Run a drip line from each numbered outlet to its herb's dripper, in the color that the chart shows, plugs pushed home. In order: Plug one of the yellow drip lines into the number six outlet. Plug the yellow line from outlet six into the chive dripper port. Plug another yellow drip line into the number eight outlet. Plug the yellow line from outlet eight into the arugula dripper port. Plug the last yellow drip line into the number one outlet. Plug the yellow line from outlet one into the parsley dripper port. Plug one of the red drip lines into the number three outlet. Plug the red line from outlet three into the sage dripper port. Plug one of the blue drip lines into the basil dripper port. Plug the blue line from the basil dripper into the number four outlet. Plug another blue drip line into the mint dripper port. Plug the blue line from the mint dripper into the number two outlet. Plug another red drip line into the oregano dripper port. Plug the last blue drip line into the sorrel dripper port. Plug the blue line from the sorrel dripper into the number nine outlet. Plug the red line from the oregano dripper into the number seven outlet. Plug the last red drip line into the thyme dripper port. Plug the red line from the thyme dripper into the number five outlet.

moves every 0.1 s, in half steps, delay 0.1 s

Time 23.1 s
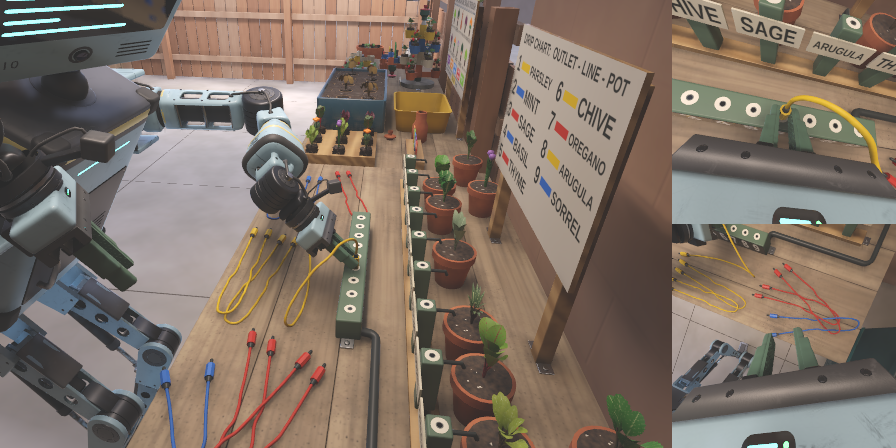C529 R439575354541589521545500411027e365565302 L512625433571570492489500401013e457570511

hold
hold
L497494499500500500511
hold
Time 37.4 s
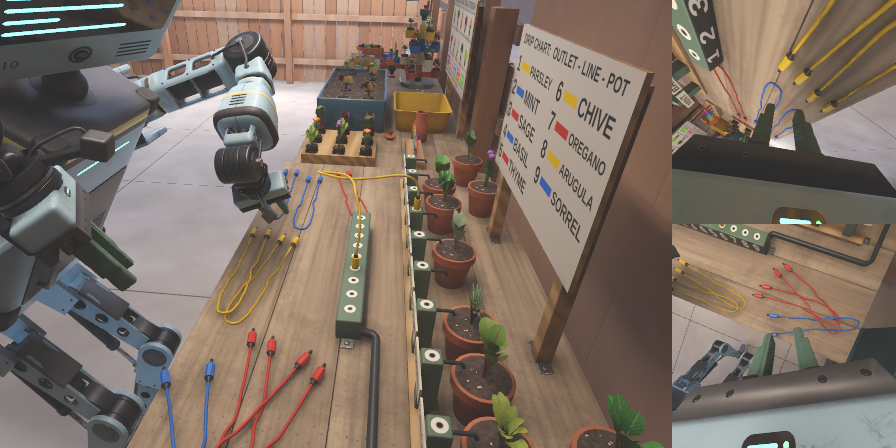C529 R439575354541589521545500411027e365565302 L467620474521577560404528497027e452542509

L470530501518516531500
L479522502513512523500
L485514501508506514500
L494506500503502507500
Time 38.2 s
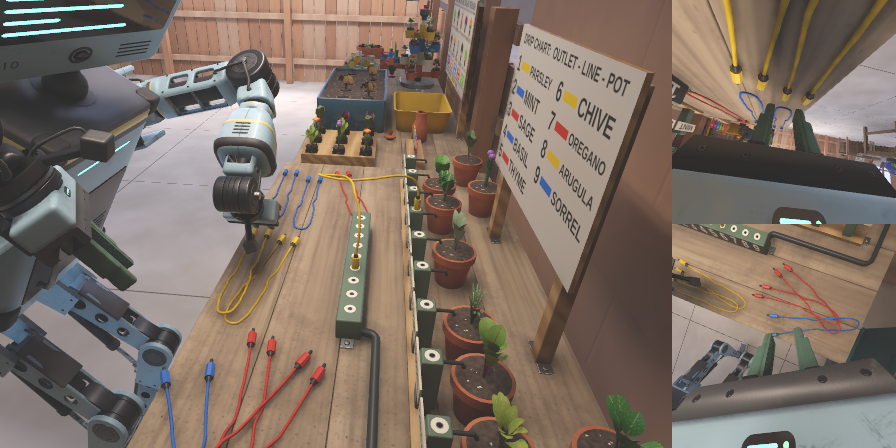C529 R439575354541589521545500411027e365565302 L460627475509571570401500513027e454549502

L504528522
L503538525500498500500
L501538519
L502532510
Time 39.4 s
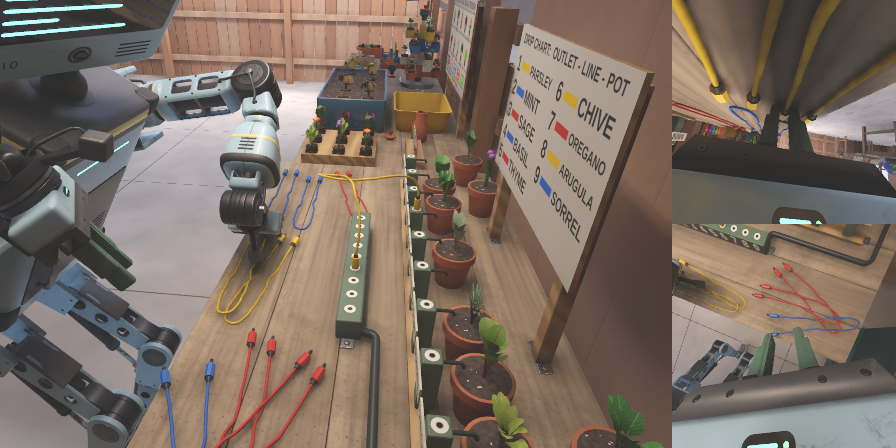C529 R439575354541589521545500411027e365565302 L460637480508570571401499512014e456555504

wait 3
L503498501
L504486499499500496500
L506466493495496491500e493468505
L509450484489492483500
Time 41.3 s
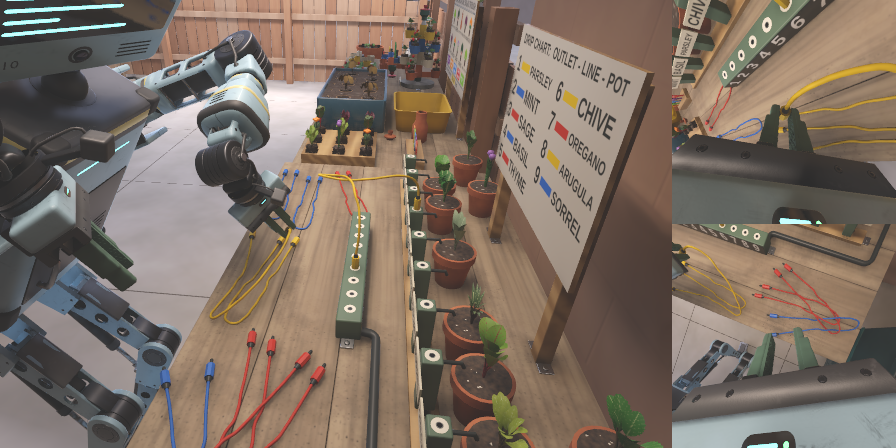C529 R439575354541589521545500411027e365565302 L478614446547582532440556443014e450539499

L533484434453474473500e498502484
L533484434452476475500e498502484
L533484434451476478500
L534484433450476481500
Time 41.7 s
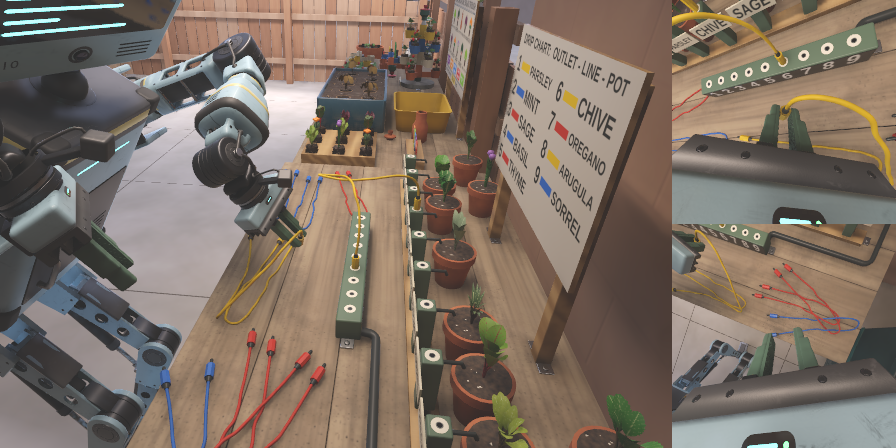C529 R439575354541589521545500411027e365565302 L485611431559580514465541416014e450540495

L538488436451478484500
L542494443454482486500
L551510455466486489500e506530487
L560524466476492494500e506536483
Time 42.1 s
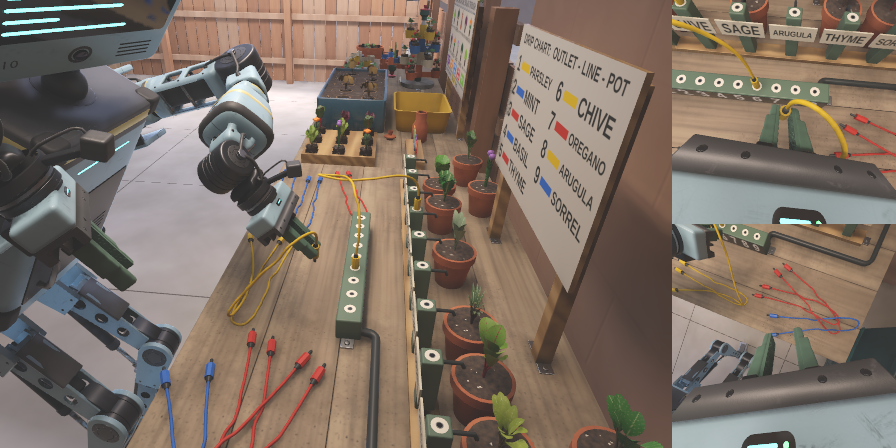C529 R439575354541589521545500411027e365565302 L494608417568573497485511402014e451546492

L560536479488496496500e507542485
L552542491e504536483
L535532497
L517520500
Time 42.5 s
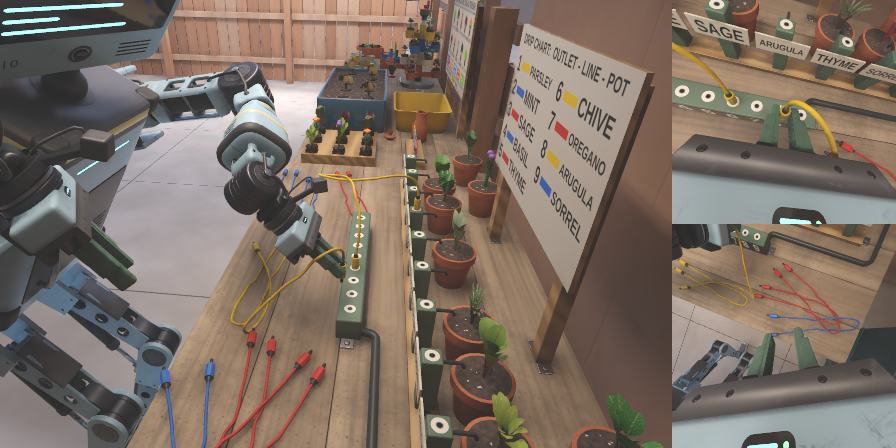C529 R439575354541589521545500411027e365565302 L507615412570571493490500401014e452554488

L506508500
L503504501
hold
hold
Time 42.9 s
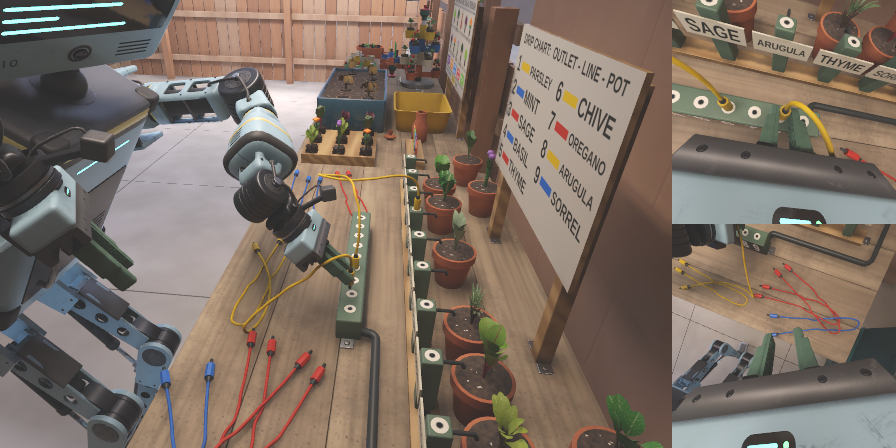C529 R439575354541589521545500411027e365565302 L509618412571570493489500401014e453556487

L500500500
hold
hold
L502506499499500498500
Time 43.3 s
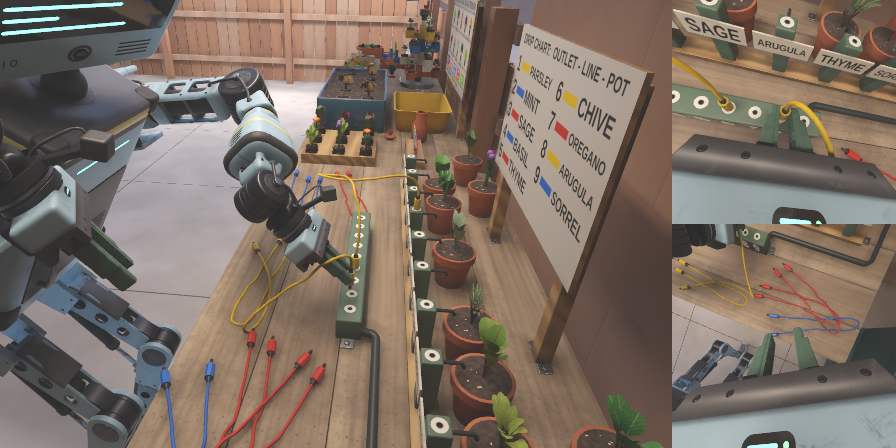C529 R439575354541589521545500411027e365565302 L509618412571571493489500401014e453556487

L503512501
L503516501499500496500
L503518501
L503522501
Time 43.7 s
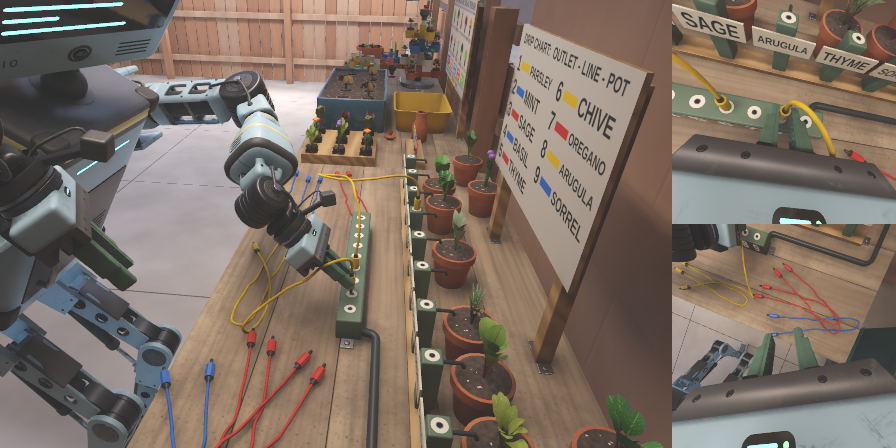C529 R439575354541589521545500411027e365565302 L510620412572569492489500401014e453557487

L502522499
L502528499
L502530499
L502532499
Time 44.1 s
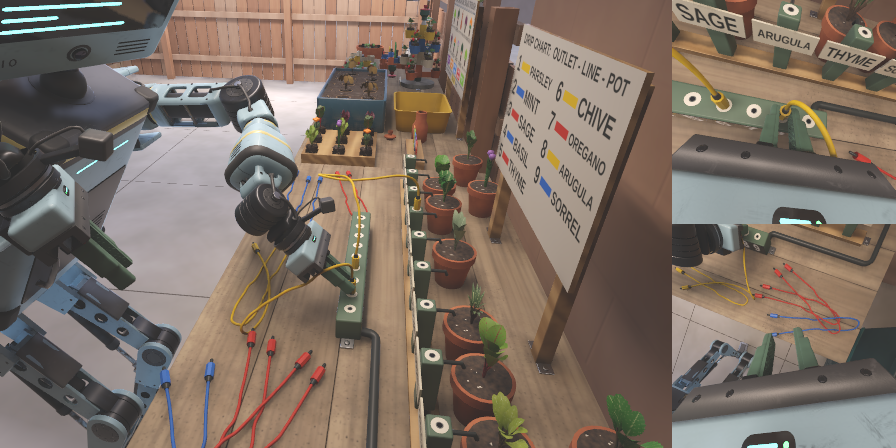C529 R439575354541589521545500411027e365565302 L510624413573568492489500401014e453560487

L502528499
L502528499
hold
L500520500
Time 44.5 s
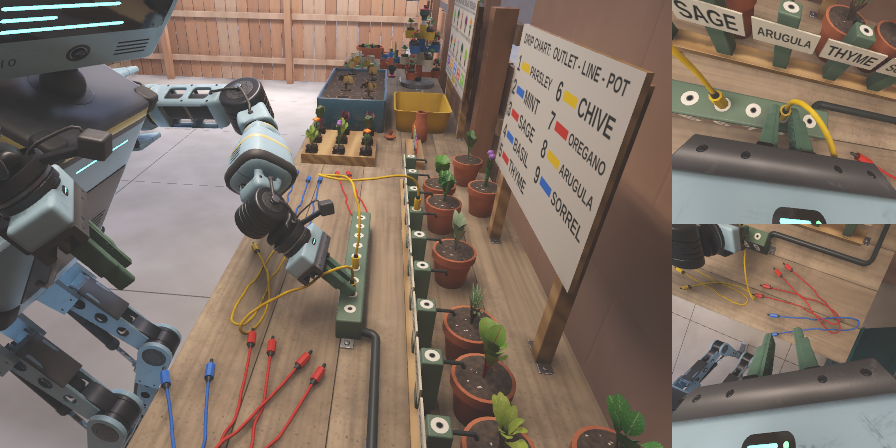C529 R439575354541589521545500411027e365565302 L510624412574567492490500401014e453561486

L498512501
L498502501e499492498
L496496500
L496494500
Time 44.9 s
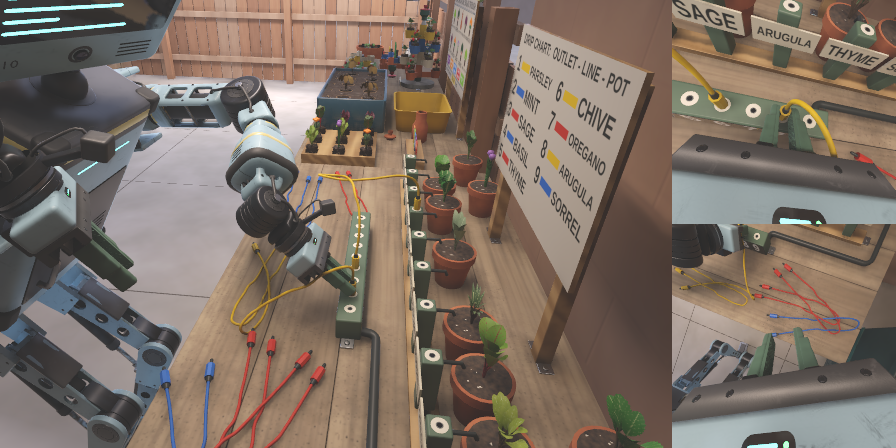C529 R439575354541589521545500411027e365565302 L510624412573568492489500401014e453560487

hold
hold
L496494500500500500510
hold
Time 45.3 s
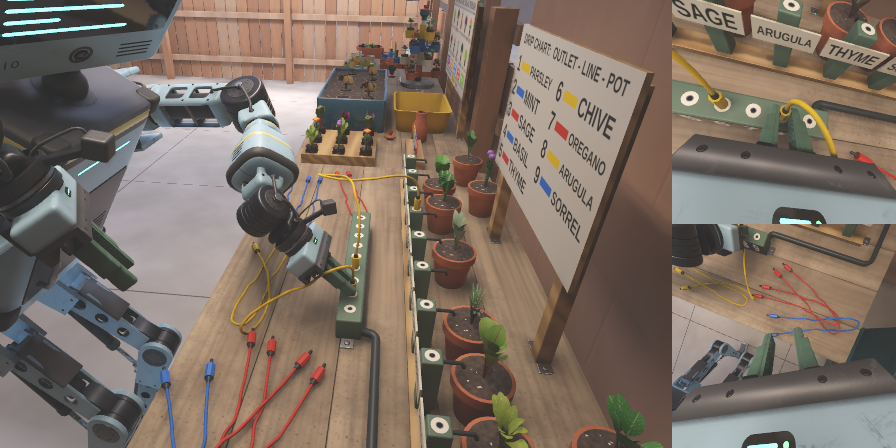C529 R439575354541589521545500411027e365565302 L510624412572569492489500401014e453560487

hold
hold
L498496501
L490490502
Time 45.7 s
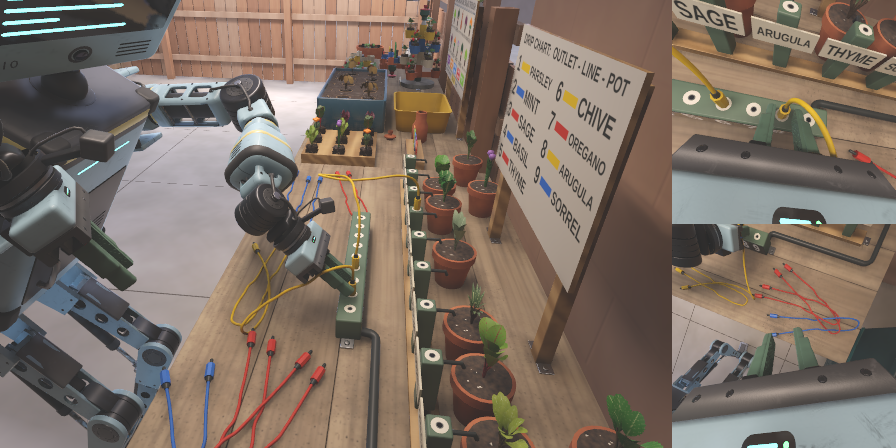C529 R439575354541589521545500411027e365565302 L509623412572569492489500401024e453559487

L478478504
L465464505
L454452509503500501500
L445448513508502505500e492450512
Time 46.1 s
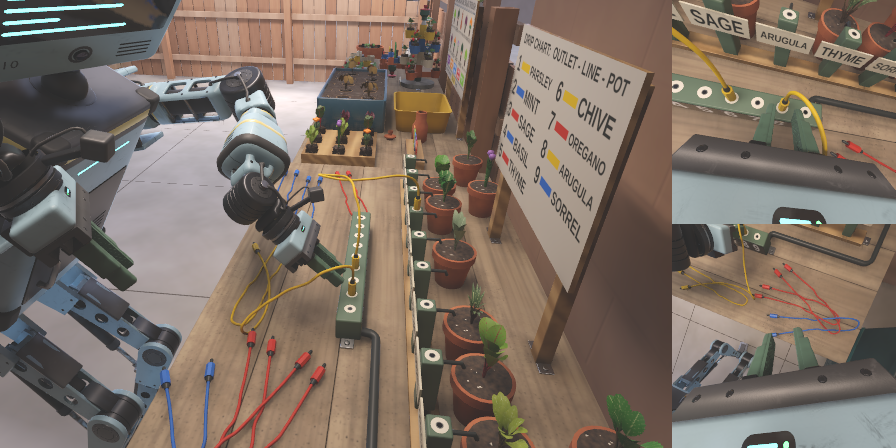C529 R439575354541589521545500411027e365565302 L503617413572569492489500401024e453556489

L443456520516504509500e488448509
L447470529525508514500
L454488537534510521500
L460506545540512527500
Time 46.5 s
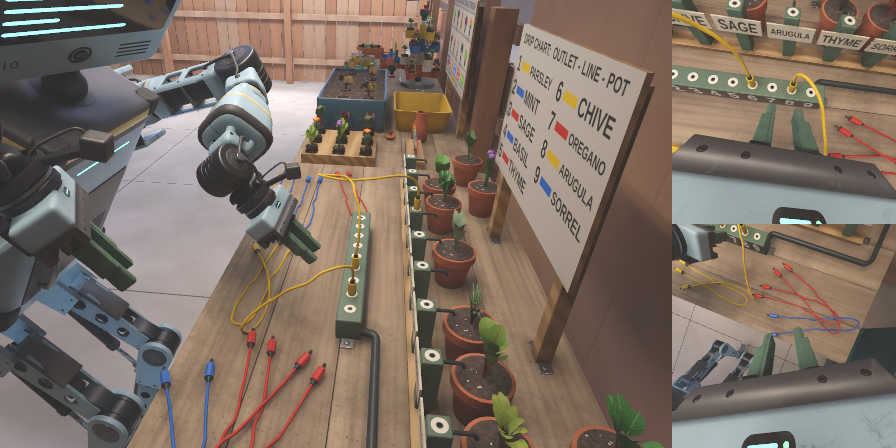C529 R439575354541589521545500411027e365565302 L491609418566575499484513402024e451546492

L462516547544514532500
L463518548545516534500
L461518549543518535500
L461518549540518536500
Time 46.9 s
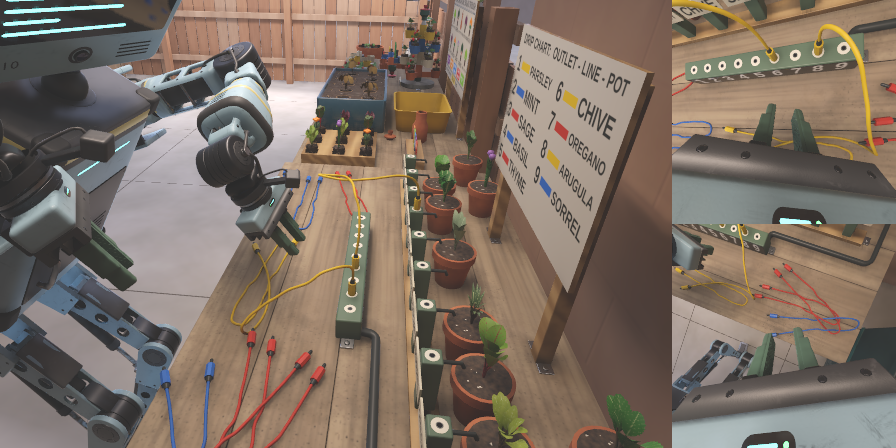C529 R439575354541589521545500411027e365565302 L483612429548586519467538414024e451544492

L463518548537518540500e502506499
L463518548535518542500
L460518547534518543503
L460518547530516544500
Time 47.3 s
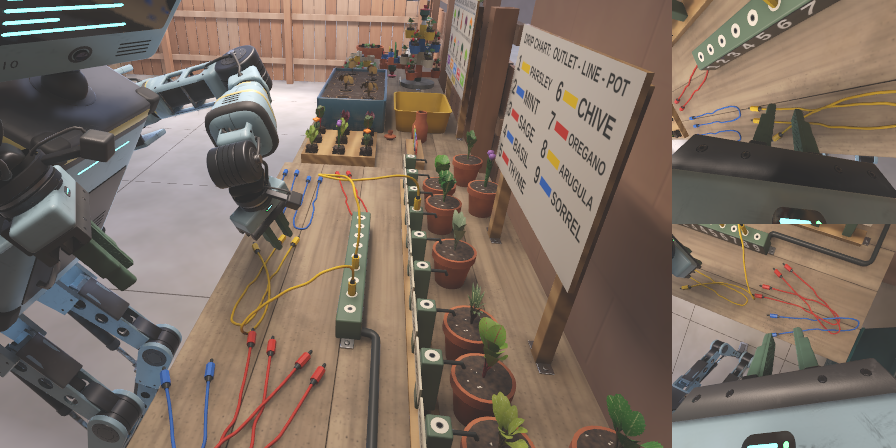C529 R439575354541589521545500411027e365565302 L474615439524589538442545432024e451546492

L462516547526516546500e506520500
L462518547524518546500e501506497
L464522546522518547500e499502492
L467526543519516550500e500510489
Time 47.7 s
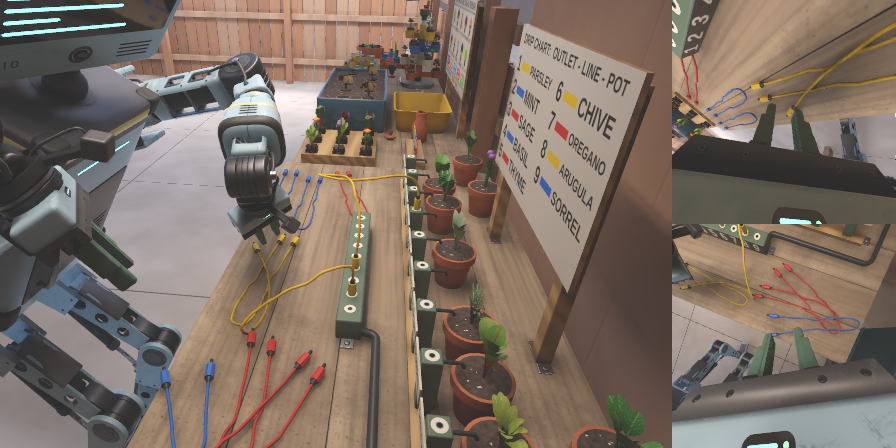C529 R439575354541589521545500411027e365565302 L465619450500585553420532449027e452549492

L470528535516514547500e505528492
L475528529514512542500e503526486
L483524522510508532500e501518485
L488516513506506521500e501514491
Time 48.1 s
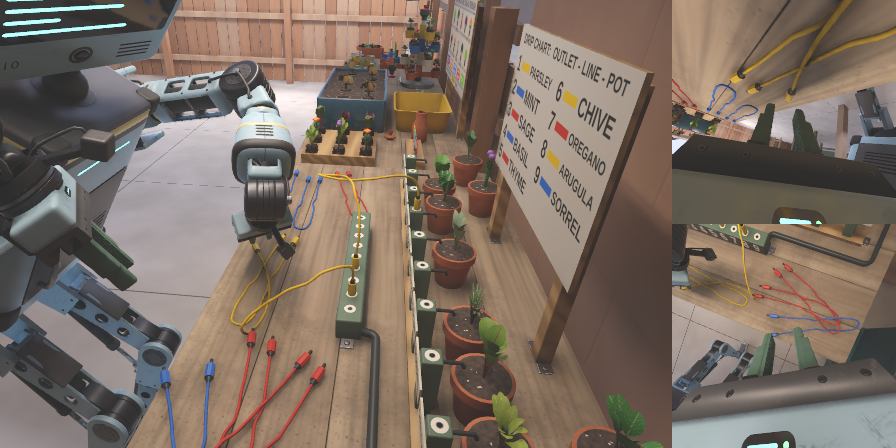C529 R439575354541589521545500411027e365565302 L459626457478574564408507461027e453553490

L494510507502504512500
L497506503
hold
hold
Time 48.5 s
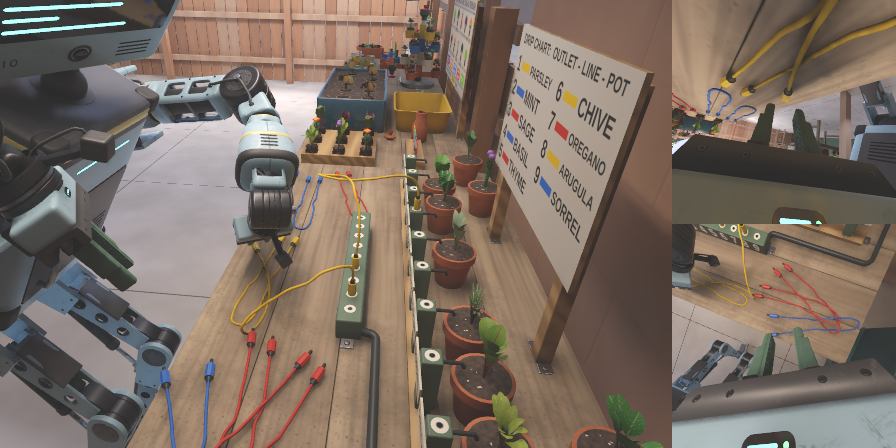C529 R439575354541589521545500411027e365565302 L458627459474571566407500463027e453556489

L496512512
L490526523
L488538524
L490540519
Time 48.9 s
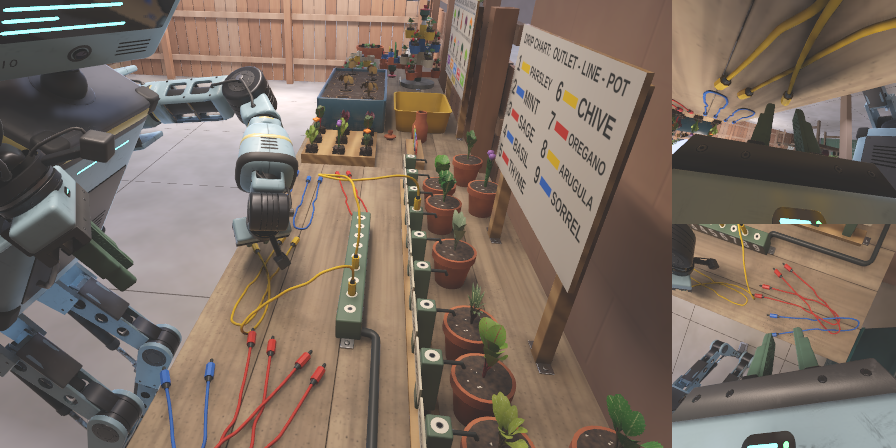C529 R439575354541589521545500411027e365565302 L456631462474571566407500463027e454556491

L494532511
L497520503
L500510500
L500506500500500500473
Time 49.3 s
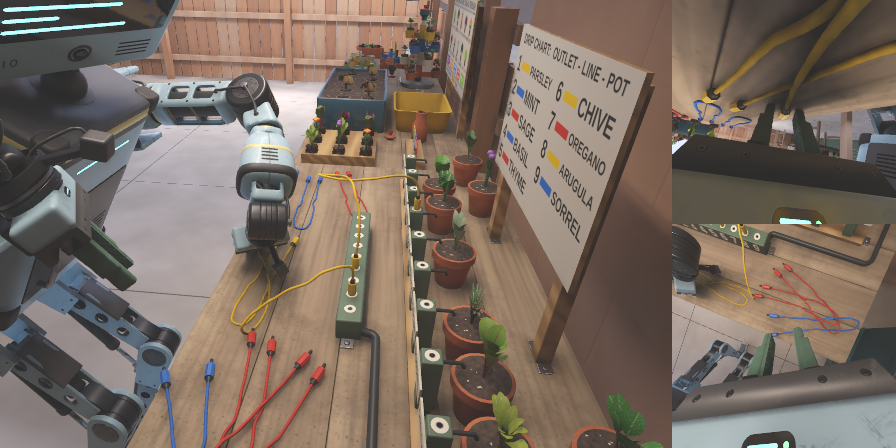C529 R439575354541589521545500411027e365565302 L455637464474571566407500463026e455560493

hold
L502506499
hold
hold
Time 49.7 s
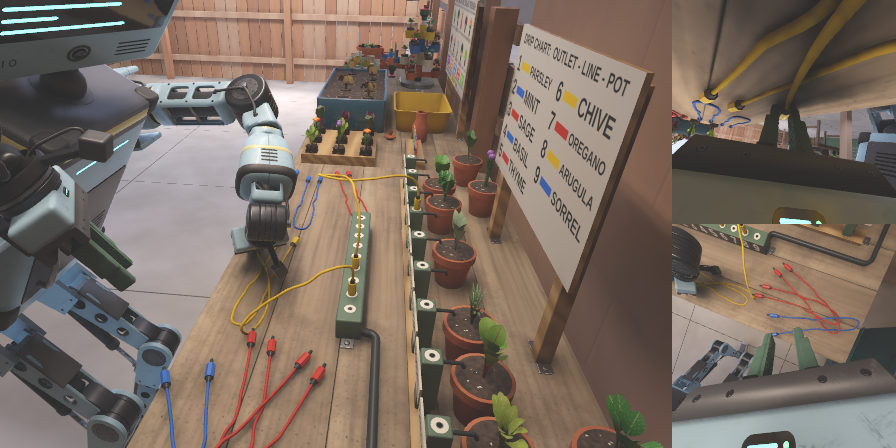C529 R439575354541589521545500411027e365565302 L455637463473570566407500463014e455561492

hold
hold
hold
L505496502
L506484500499498496500e499478503
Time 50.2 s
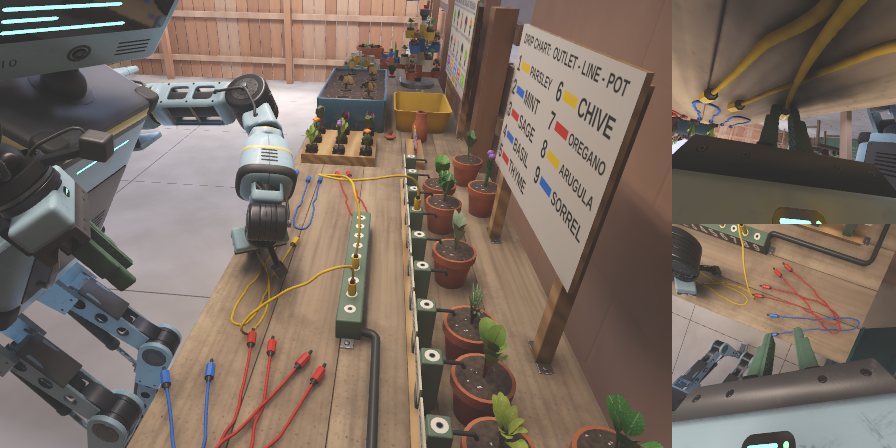C529 R439575354541589521545500411027e365565302 L455637463473570566407500463014e455561492

L510462494494498490500
L518446487490496480500
L532438477483492468500
L544438468478490459500
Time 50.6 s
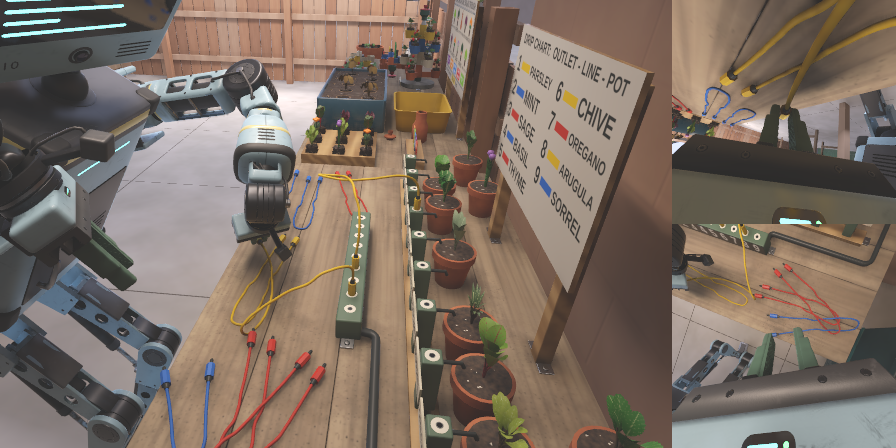C529 R439575354541589521545500411027e365565302 L458628462480577561409508460014e454553494

L552438463472488455500e483434524
L556440461467486453500e481436524
L557442459465486453500e482446526
L559444458464484456500e483456528
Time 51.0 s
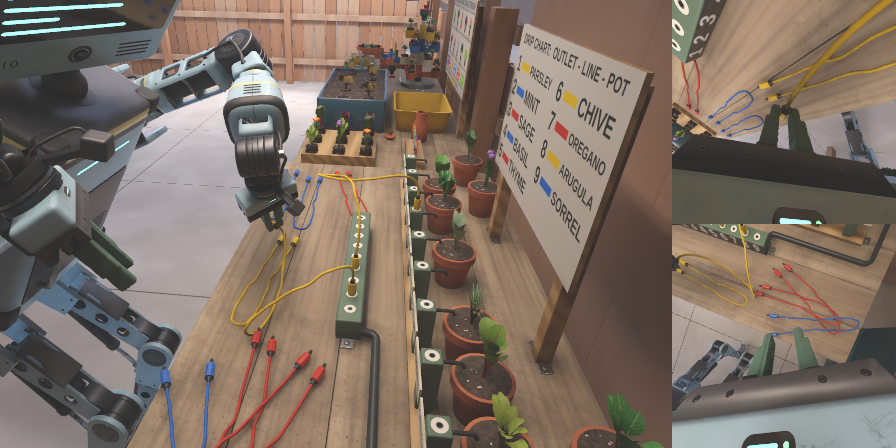C529 R439575354541589521545500411027e365565302 L470614453505591541420529447014e450539499

L561444457461484459500e484462530
L561442457459484460500
L559442458457484461500
L559442458454484464500e500498540
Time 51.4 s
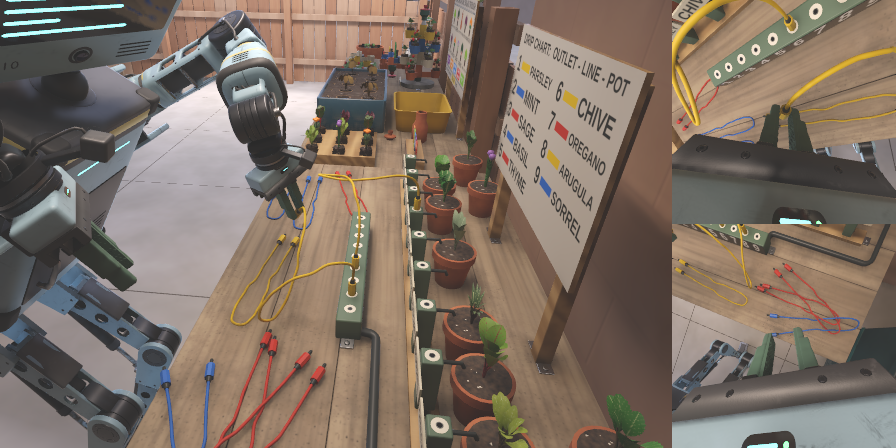C529 R439575354541589521545500411027e365565302 L483601444531594516438533428014e447531505

L558442456451486467500e505508541
L559444458450486470500
L559446458453488473500
L563454457455490477500
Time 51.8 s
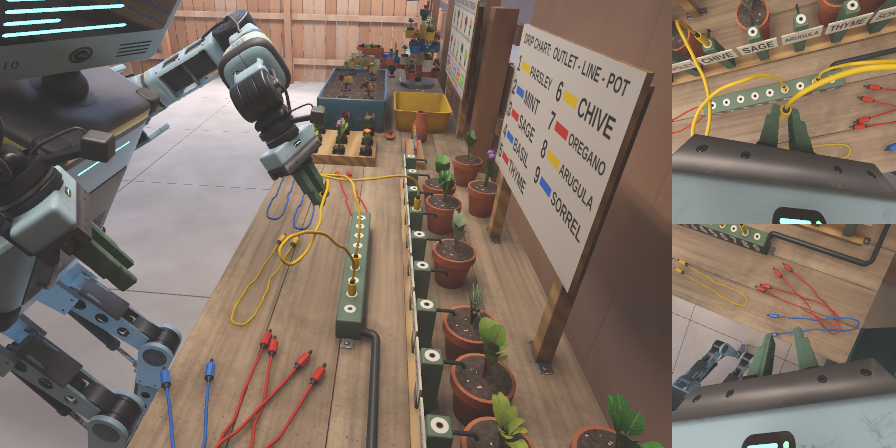C529 R439575354541589521545500411027e365565302 L497589435553584488454517413014e447530513

L573478455463492482500
L584502457476494488500e519536471
L594526455487498494500e521544447
L598542454e520556430
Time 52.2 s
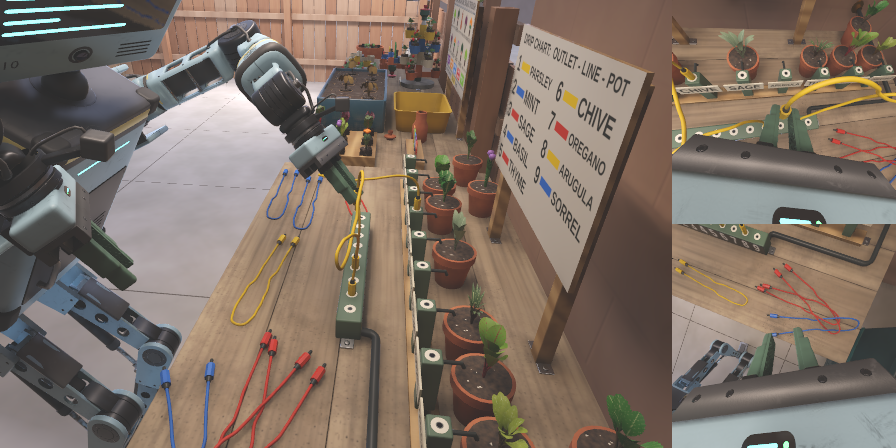C529 R439575354541589520545500411027e365565302 L514585425563573473460500408014e449536512

L593550458499500498500e517562421
L586548461
L571546468
L556544474
